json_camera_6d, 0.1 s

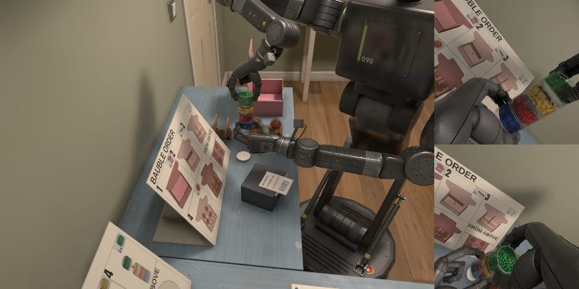R 90 -152 1001, 8 77 63, -95 -13 27, 44, tips 15 17 124, 24 76 126, 6 76 125, -10 42 56, -22 42 51. L 96 -66 1061, -38 -57 73, 92 -30 25, 46, tips 13 -14 124, 23 -74 126, 6 -74 125, -10 -38 58, -22 -42 51. Base. Camera 829, -7 -76 -64
{"right": {"position": [0.090, -0.152, 1.001], "rotation": [-0.292, 0.625, -0.724, -0.953, -0.128, 0.274], "gripper": 0.044, "thumb": [0.015, 0.017, 0.124], "index": [0.024, 0.076, 0.126], "middle": [0.006, 0.076, 0.125], "ring": [-0.010, 0.042, 0.056], "little": [-0.022, 0.042, 0.051]}, "left": {"position": [0.096, -0.066, 1.061], "rotation": [-0.076, -0.766, -0.639, 0.922, -0.298, 0.248], "gripper": 0.046, "thumb": [0.013, -0.014, 0.124], "index": [0.023, -0.074, 0.126], "middle": [0.006, -0.074, 0.125], "ring": [-0.010, -0.038, 0.058], "little": [-0.022, -0.042, 0.051]}, "base": [0.000, 0.000, 0.000]}

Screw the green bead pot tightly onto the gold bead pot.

{"right": {"position": [0.091, -0.151, 1.001], "rotation": [-0.290, 0.627, -0.723, -0.954, -0.125, 0.273], "gripper": 0.030, "thumb": [0.017, 0.047, 0.116], "index": [0.023, 0.060, 0.122], "middle": [0.006, 0.061, 0.121], "ring": [-0.010, 0.042, 0.056], "little": [-0.021, 0.041, 0.052]}, "left": {"position": [0.097, -0.066, 1.060], "rotation": [-0.075, -0.765, -0.639, 0.921, -0.298, 0.249], "gripper": 0.031, "thumb": [0.017, -0.042, 0.118], "index": [0.022, -0.060, 0.123], "middle": [0.006, -0.060, 0.121], "ring": [-0.010, -0.038, 0.058], "little": [-0.021, -0.041, 0.051]}, "base": [0.000, 0.000, 0.000]}
